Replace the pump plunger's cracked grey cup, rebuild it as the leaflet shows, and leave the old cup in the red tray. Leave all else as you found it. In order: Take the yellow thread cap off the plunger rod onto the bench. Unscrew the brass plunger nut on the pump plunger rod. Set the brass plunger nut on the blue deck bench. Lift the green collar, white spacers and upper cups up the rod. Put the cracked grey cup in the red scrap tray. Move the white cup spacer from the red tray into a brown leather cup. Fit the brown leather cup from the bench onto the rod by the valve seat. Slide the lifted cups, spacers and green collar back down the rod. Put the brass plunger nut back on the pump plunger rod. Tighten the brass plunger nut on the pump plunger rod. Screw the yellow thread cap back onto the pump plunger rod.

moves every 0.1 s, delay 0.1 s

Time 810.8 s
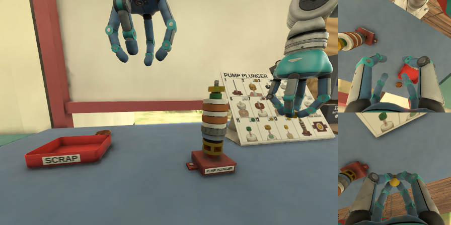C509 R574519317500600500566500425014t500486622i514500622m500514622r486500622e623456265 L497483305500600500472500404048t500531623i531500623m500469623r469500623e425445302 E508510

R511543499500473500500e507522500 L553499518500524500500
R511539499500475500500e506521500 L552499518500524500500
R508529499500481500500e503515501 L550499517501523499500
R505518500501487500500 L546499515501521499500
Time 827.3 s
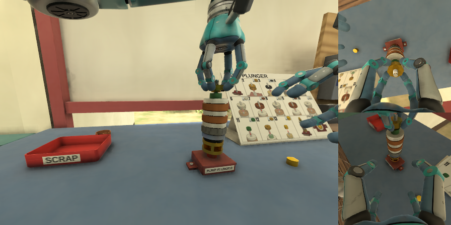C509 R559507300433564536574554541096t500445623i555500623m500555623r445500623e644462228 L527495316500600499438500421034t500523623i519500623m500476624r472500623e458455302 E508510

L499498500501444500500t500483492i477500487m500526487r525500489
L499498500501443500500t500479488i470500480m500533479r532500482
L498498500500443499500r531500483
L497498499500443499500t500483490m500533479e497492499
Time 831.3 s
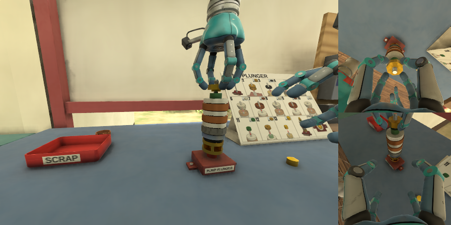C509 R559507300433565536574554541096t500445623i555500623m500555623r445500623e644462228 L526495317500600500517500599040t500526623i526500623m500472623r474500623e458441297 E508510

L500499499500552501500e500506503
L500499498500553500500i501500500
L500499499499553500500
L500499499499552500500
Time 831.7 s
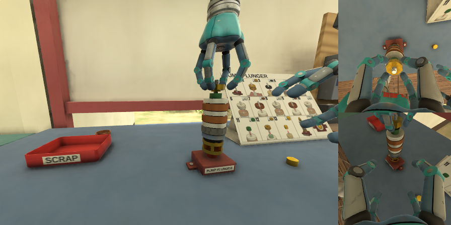C509 R559507300433565536574554541096t500445623i555500623m500555623r445500623e644462228 L526495317500600500581500558041t500527623i527500623m500472623r473500623e457444298 E508510

L500499499500552501500
L500498499500552500500
L500498499500553500500
L500499499500553500500
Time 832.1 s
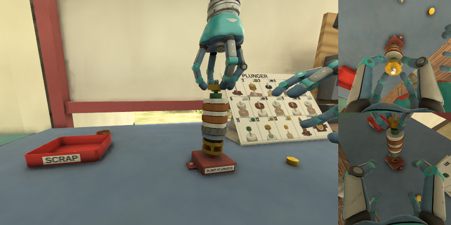C509 R559507300433564536574554541096t500445623i555500623m500555623r445500623e644462228 L527495317500600500599500485041t500527623i528500623m500472623r473500623e457448300 E508510

L500499499500552501500
L500499499500552501500
L500499499500552500500
L500499498499552500500
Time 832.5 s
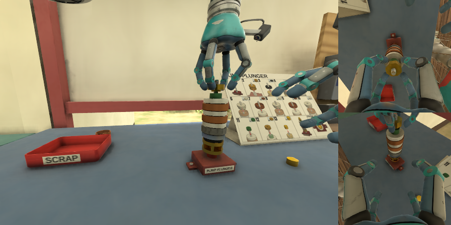C509 R559507300433564536574554541096t500445623i555500623m500555623r445500623e644462228 L527495317500600500560500420041t500527623i528500623m500472623r473500623e457451301 E508510

L500499499499553500500
L500498499500553500500
L499498499500552500500
L499499499500552501500
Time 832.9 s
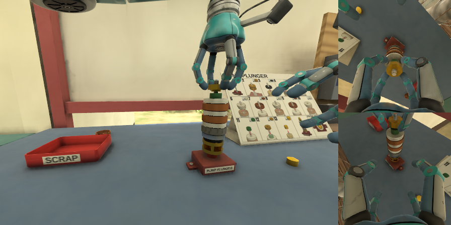C509 R559507300433564536574554541096t500445623i555500623m500555623r445500623e644462228 L526495317500600500486500401041t500527623i528500623m500472623r473500623e457453302 E508510

L500499499500552501500t500495500i496500500m500505500r503500500
L500498499500552500500i495500500m500506500r504500500
L500499499500549500500t500495500m500506500
L500499499500531500500t500495500i495500500r499500500
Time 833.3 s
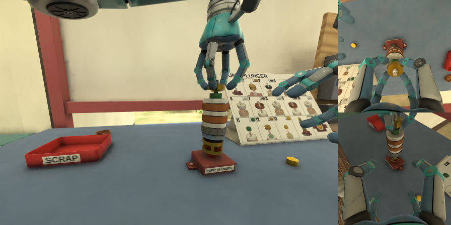C509 R559507300433565536574554541096t500445623i555500623m500555623r445500623e644462228 L526495317500600500422500438033t500522623i524500623m500476624r475500623e458455302 E508510

Lt500495500i495500500m500501499r499500500
Lt500500499i495500500
Lt500500499i495500500
L500499500500496500500t500493497i494500497m500508497r507500498
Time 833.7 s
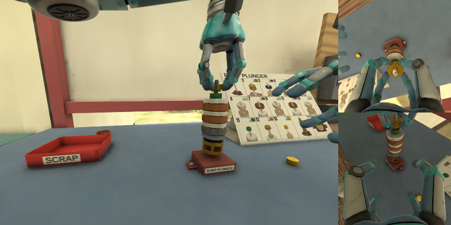C509 R559507300433564536574554541096t500445623i555500623m500555623r445500623e644462228 L526495316500600500416500445032t500522623i520500624m500476623r473500623e458456302 E508510

L500499500500477500500t500484494i483500491m500520491r519500492
L500498500500456500500t500477488i473500482m500530483r530500484
L500498500501445500500t500477487i471500481m500532481r532500482
L499498500501444500500e498492498
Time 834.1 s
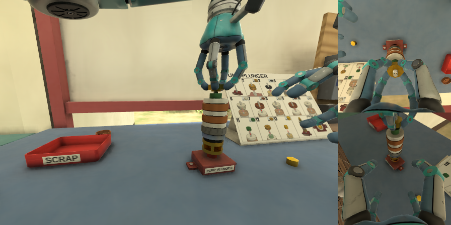C509 R559507300433564536574554541096t500445623i555500623m500555623r445500623e644462228 L527495316500600500456500410027t500518622i517500622m500477623r475500622e458454302 E508510

L498497500500443500500t500479488
L498497500500443500500
L497497499501443499500
L496497499501444500500
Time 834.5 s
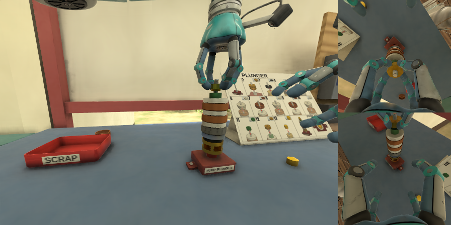C510 R558507300433564536574554541096t500445623i555500623m500555623r445500623e644462228 L527495317500600500537500407027t500517622i517500622m500477623r476500622e458451301 E508510

L496497498500444500500
L496497497500443500500
L496497496500443500500
L497497495500444500500
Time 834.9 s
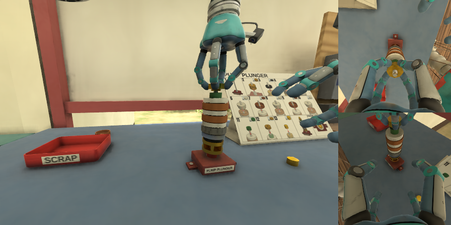C510 R558507300433564536574554541096t500445623i555500623m500555623r445500623e644462228 L527495318500600500597500476027t500517622i517500622m500477623r476500622e457449300 E508510

L497497494500444500500e498489496
L498497494500444500500
L499497493500444500500
L500497493500444499500
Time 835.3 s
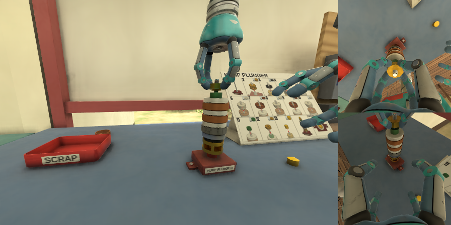C510 R558507300433565536574554541096t500445623i555500623m500555623r445500623e644462228 L526495318500600500583500556027t500518623i518500622m500477623r476500622e458445298 E508510

L500497493500444499500i472499482m499532480r530499483
L501497493500444499500t500480488i472499482m499532481r530499483
L502497493500444500500i472499482m499532481r530499483
L503497494500444499500i472499482m499532481r530499483
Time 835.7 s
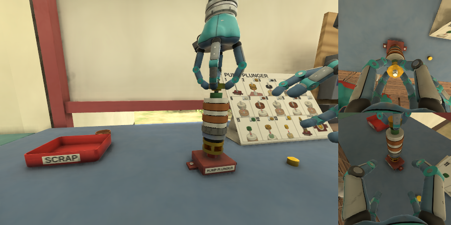C510 R559507300433565536574554541096t500445623i555500623m500555623r445500623e644462228 L526495318500600500524500597027t500518623i517500622m500477623r475500622e457441297 E508510

L504497495500444499500i472499481m499532480r530498482
L504497495500444499500i472498481m499532481r530498482e506488492
L505497496501444499500i472498481m499532481r530498482
L505497497501444499500i472498482m499532481r530498483
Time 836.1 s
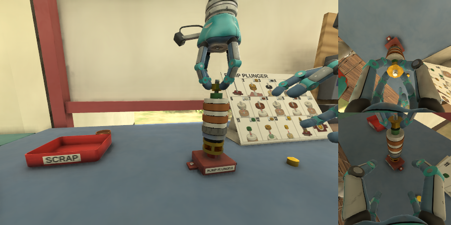C509 R559507300433565536574554541096t500445623i555500623m500555623r445500623e644462228 L525495317499600500444500583027t500518623i518500622m500477623r476500622e458437294 E508510

L505497498501444499500i472498482m499532481r530498483
L504497499501448499500t500484492i478499487m499525487r524498488
L504497500501466499500t500494498i492499497m500509497r509499497
L503497501500487499500t500501500i501500500m500499500r499500500
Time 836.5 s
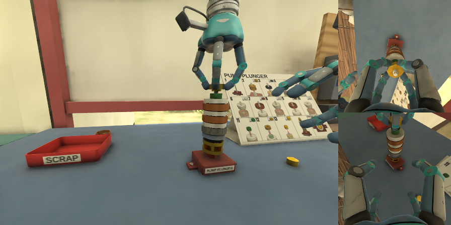C509 R559507300433565536574554541096t500445623i555500623m500555623r445500623e644462229 L526495316499600500404499528028t500519623i518500622m500477623r475500623e460433291 E508510

Lt500502500i502500500m500498500r498500500
Lt500502499i502500499m500497500r497500500
Lt500503499i503500499m500496500r496500500
Lt500506499i506500500m500496500
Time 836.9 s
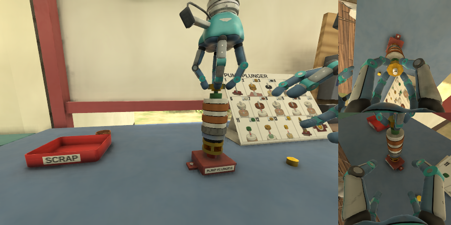C509 R558507300433564536574554541096t500445623i555500623m500555623r445500623e644462229 L526494317500600500403500526036t500523623i522500623m500474623r472500623e460433291 E508510

Lt500506499i507500500m500498500r499500500
L500499499500507500500t500504500i504500500r502500500
L500499499500526500500t500501500i502500500
L500499499500543500500
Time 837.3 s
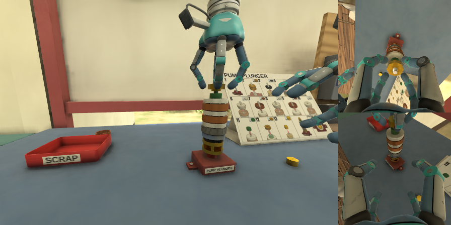C509 R559507300433564536574554541096t500445623i555500623m500555623r445500623e644462228 L526494317500600500413500550043t500528623i528500623m500472623r472500623e460434292 E508510

L500498499500551501500
L500499499500552501500
L500499499500552500500
L500499499500552500500
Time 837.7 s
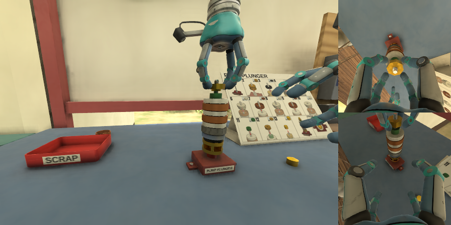C509 R559507300433564536574554541096t500445623i555500623m500555623r445500623e644462228 L526494317500600500463500593043t500528623i528500623m500472623r472500623e458438295 E508510

L500499499500553501500
L500499498500553501500
L500499498499552501500
L500498499499552500500
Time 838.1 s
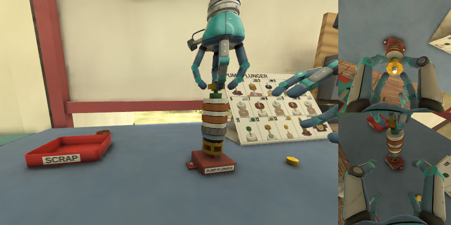C509 R559507300433564536574554541096t500445623i555500623m500555623r445500623e644462228 L526494317500600500539500592043t500528623i528500623m500472623r473500623e458442297 E508510

L500499499500552500500
L500498499500552500500
L499499499500552500500
L500499499500553500500
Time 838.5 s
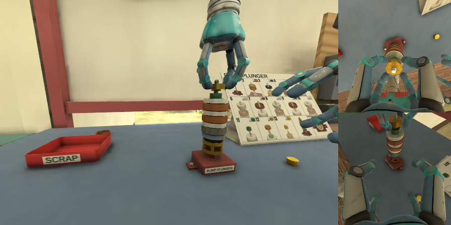C509 R559507300433564536574554541096t500445623i555500623m500555623r445500623e644462228 L527494317500600500592500538043t500528623i528500623m500472623r473500623e457446299 E508510

L500499499500553501500
L500499499500552501500
L500498499500552500500
L500498499499552500500
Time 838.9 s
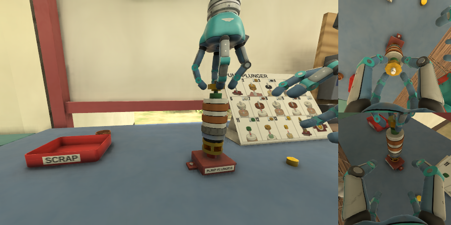C509 R559507300433564536574554541096t500445623i555500623m500555623r445500623e644462228 L526494317500600500593500462043t500528623i528500623m500472623r473500623e457449300 E508510

L500499499500552501500
L500499499500553501500
L500499499500553500500
L500499499499552500500
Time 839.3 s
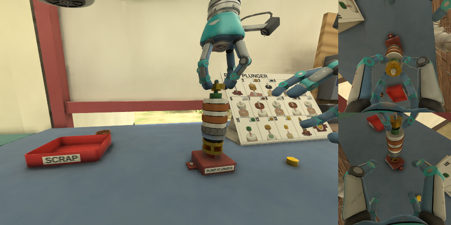C509 R559507300433565536574554541096t500445623i555500623m500555623r445500623e644462228 L526494317500600500530500405043t500528623i528500623m500472623r473500623e458452301 E508510

L500498499499552500500
L500499499500553500500
L499499499500553500500
L499499499500552501500t500496500i496500500m500505500r504500500
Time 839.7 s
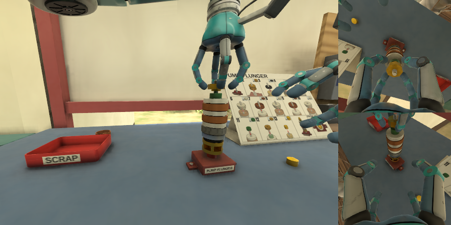C509 R559507300433565536574554541096t500445623i555500623m500555623r445500623e644462228 L526494317500600500463500407043t500528623i528500623m500472623r473500623e458454302 E508510

L500498499500552501500
L501498499500546500500m500505500r504500500
L500499499500526500500t500496500i496500500m500505500r499500500
L500499499500509500500i496500501m500501500r499500500
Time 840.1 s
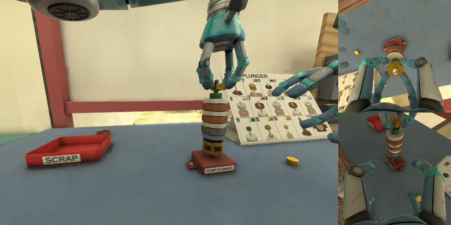C509 R559507300433565536574554541096t500445623i555500623m500555623r445500623e644462228 L526494317500600500417500445034t500524623i524500623m500476624r475500623e458456302 E508510

Lt500496501i496500501
Lt500501500i495500500
L500499499500493500500i494500500r501500500
L500499499500472500500t500498499i497500499m500503499r502500499
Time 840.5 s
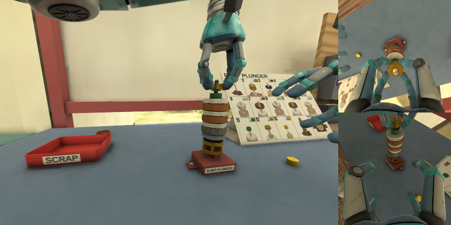C509 R559507300433564536574554541096t500445623i555500623m500555623r445500623e644462228 L527494317500600500421500439034t500523623i519500624m500476624r473500623e458456302 E508510

L500498499500453500500t500488496i485500493m500516493r515500494e499493498
L499498500501446500500t500481491i475500485m500527486r526500487
L499498500501445500500t500481490i473500482m500529483r528500485
L499498499500444499500t500480489i471500480m500531481r530500483
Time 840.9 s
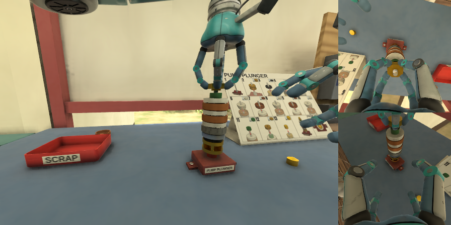C509 R558507300433564536574554541096t500445623i555500623m500555623r445500623e644462228 L527494317500600500488500401027t500519622i517500622m500478623r476500622e458453301 E508510

L498497499500444499500
L498497498500444500500
L498497498501444500500r529500484
L498497497501445500500
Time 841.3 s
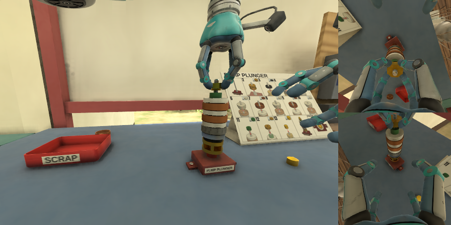C510 R558507300433564536574554541096t500445623i555500623m500555623r445500623e644462228 L527494317500600500565500424027t500519622i517500623m500478623r477500622e458451300 E508510

L498497497500445500500
L498497496500444500500
L498497495500444500500
L498497495500444499500e499489497
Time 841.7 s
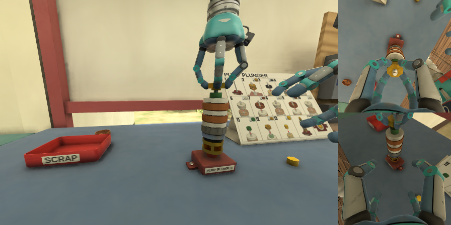C510 R558507300433565536574554541096t500445623i555500623m500555623r445500623e644462228 L527494317500600500599500487027t500519622i517500623m500478623r477500622e457448299 E508510

L499497495500445499500
L500497494500445500500
L500497494500445500500
L501497494500445500500
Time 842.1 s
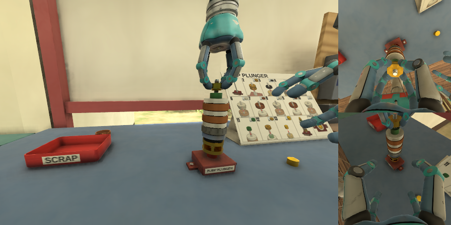C510 R559507300433565536574554541096t500445623i555500623m500555623r445500623e644462228 L526494318500600500577500564027t500519622i517500623m500479623r477500622e457444298 E508510

L501497494500445499500
L502497495500444499500
L503497495500444499500
L503497496501445500500t500480488i471499480m501531481r528499484
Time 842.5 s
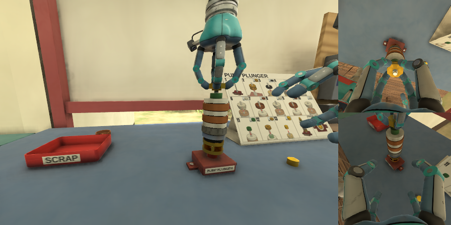C509 R559507300433565536574554541096t500445623i555500623m500555623r445500623e644462228 L526494317500600500495500600027t500519622i517500622m500479623r477500622e458441296 E508510

L503497496501445500500i471499480m501531481r528499484
L503497497500445499500i471499480m501531481r528499484
L503497498500445498500i471499480m502530481r528499484e504487491
L503498498501444499500i471499480m502530481r528499484
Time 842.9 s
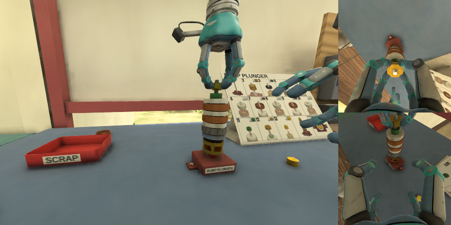C509 R559507300433565536574554541096t500445623i555500623m500555623r445500623e644462228 L526494317499600500430500572027t500519622i517500622m500479623r477500622e459436293 E508510

L503497499501451499500i471499481m502531481r528499484
L503496500500472499500i471499481m502530481r528499484
L502494500500491499500i471499481m502530481r528499484
L502493500i471499481m502530481r528499484
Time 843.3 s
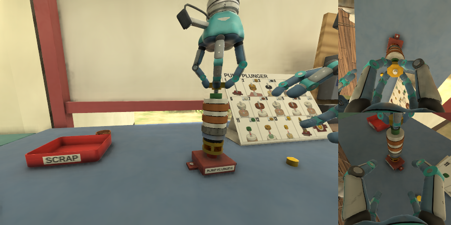C509 R558507300433565536574554541096t500445623i555500623m500555623r445500623e644462229 L526494316499600499406500533027t500519622i517500622m500479623r477500622e460434291 E508510

L502492500i471499481m502530481r528499484
Li471499481m502530481r528499484
Li471499481m502530481r528499484
Li471499481m502530481r528499484
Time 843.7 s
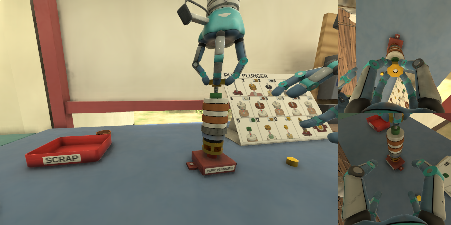C509 R559507300433565536574554541096t500445623i555500623m500555623r445500623e644462228 L526492316500600499406500533027t500519622i517500622m500479623r477500622e460433291 E508510

Li471499481m502530481r528499484
L502495500i471499481m502530481r528499484
L502489500i471499481m502530481r528499484
L502481500i471499481m503530481r528499484
L501476499501502500500i471499481m503530481r528499484
L498476498501505500500i472499481m503530481r528499484
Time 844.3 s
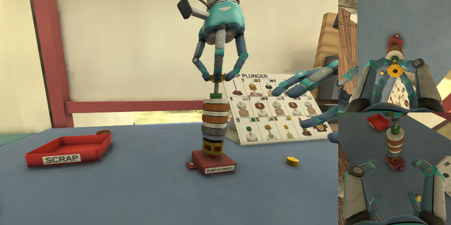C509 R559507300433565536574554541096t500445623i555500623m500555623r445500623e644462228 L526488317500600500406500533027t500519622i517500622m500479623r477500622e460431290 E508510

L489484495500513500500t501483491i476499486m503526486r524498488
L481492493499521500500t501484492i478498487m503525487r523498489
L474498491499530500500t501482490i475498484m503528484r526498487
L469501488500537500500t501480489i472498482m503531481r529498484
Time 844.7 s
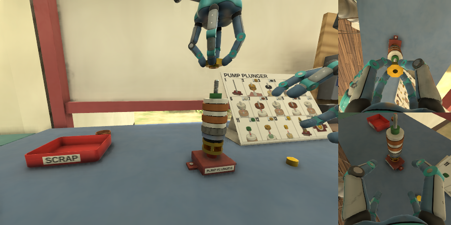C509 R559507300433564536574554541096t500445623i555500623m500555623r445500623e644462228 L521482314500600500416500554027t500519622i517500622m500478623r476500622e451428291 E508510

L466502487500540500500t501480488i472498481m503531480r529498483
L465503487500540500500i472498481m503531480r529498483
L466505487500540501500i472498481m503531480r529498483
L468508487500540501500i472498482m503531481r529498484
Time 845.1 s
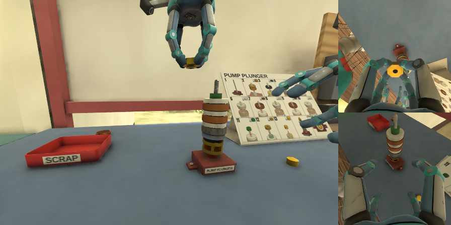C509 R559507300433564536574554541096t500445623i555500623m500555623r445500623e644462228 L506484309500600501461500592027t500519622i517500622m500478623r476500622e434429294 E508510

L470512488499540501500i472498482m503531481r529498484
L471518489499541501500i472498482m503531481r529498484
L473524490499540500500i472498482m503531481r529498484
R498498500 L476531491499540500500i472498482m503531481r529498484
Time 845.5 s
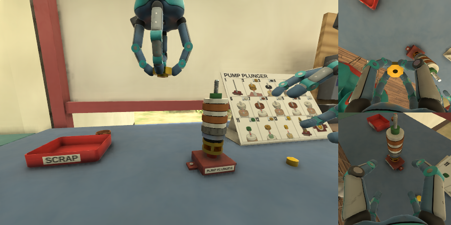C509 R559507300433564536574554541096t500445623i555500623m500555623r445500623e644462228 L493491304500600500520500598027t500519622i517500622m500478623r476500622e421436297 E508510

R492498503 L479539492500540500500i472498482m503531481r529498484
R486499507 L482546493500540500500i472498481m503531480r529498483
R480499511 L484550493500538500500i472498481m503531480r529498483e488528509
R475499513 L486551494500536500500i472498482m503531481r529498484e491527508
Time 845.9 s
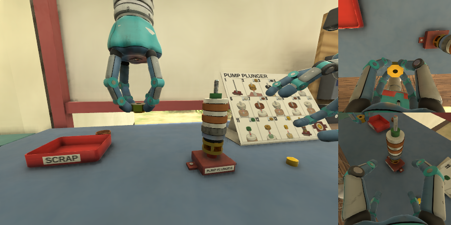C509 R554507302433565536574554541096t500445623i555500623m500555623r445500623e643464235 L485510301500600500571500570027t500519622i517500622m500478623r476500622e413448301 E508510

R473499513 L487550494500535500500i472498482m503531481r529498484
R475498513 L488544495500531500500i472498482m503531481r529498484
R481498510 L491532496500523500500i472498481m503531480r529498483
R487499506 L495519497500514500500i472498481m503531480r529498483
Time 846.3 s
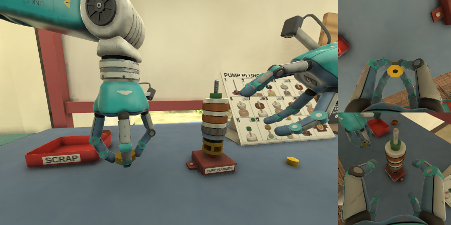C510 R543507309433565536574554540096t500445623i555500623m500555623r445500623e638465248 L479532299500600500597500526027t500519622i517500622m500478623r476500622e410459304 E508510

L498507498500507500500i472498482m503531481r529498484
R498498500 Li472498482m503531481r529498484
L500498499i472498481m503531480r529498483
Li472498481m503531480r529498483
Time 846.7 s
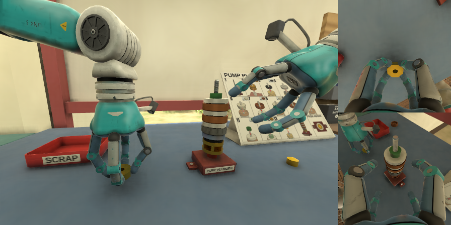C509 R541507310433564536574554541096t500445623i555500623m500555623r445500623e637466250 L478534299500600500598500520027t500519622i517500622m500478623r476500622e410460304 E508510

R498499500 L500501499i472498482m503531481r529498484
R492499504 L500507500i472498482m503531481r529498484
R484498509 L500512500i472498482m503531480r529498484
R475498514 L500511499i472498482m503531480r529498484
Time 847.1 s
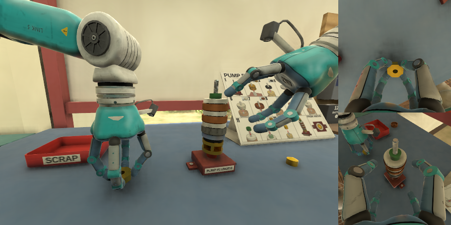C509 R536507312433564536574554541096t500445623i555500623m500555623r445500623e634466254 L479538299500600500598500520027t500519622i517500622m500478623r476500622e410462305 E508510

R471498516 L500508499t500486493i481498489m502522489r520498491
R473498514 Lt500497498i495500498m501506498r505500498
R479498510t500507500i494500500m500494500r506500500 Lt500501500i501500500m500499500r499500500
R485499507t500513500i488500500m500488500r512500500 Lt500502500i502500500m500498500r498500500
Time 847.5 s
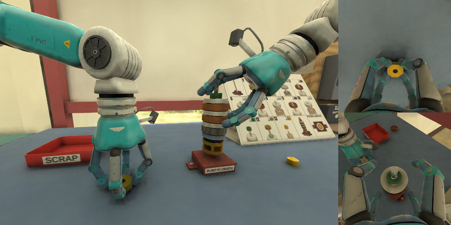C509 R526507318433564536574554541093t500447623i554500623m500554623r446500623e626468265 L479540299500600500598500520030t500520622i518500623m500477623r475500623e411464305 E508510

R490499504i488500500m500488500r512500500 Lt500503500i503500500m500497500r497500500
Ri488500500m500488500r512500500 L500496499t500505500i507500500m500496500r496500500
R499498500501500500500t500503500i495500500m500501500r498500500 L500494499t500508501i511500500m500493500r493500500
Rt500503500i495500500m500501500 L499493499m500495500r496500500
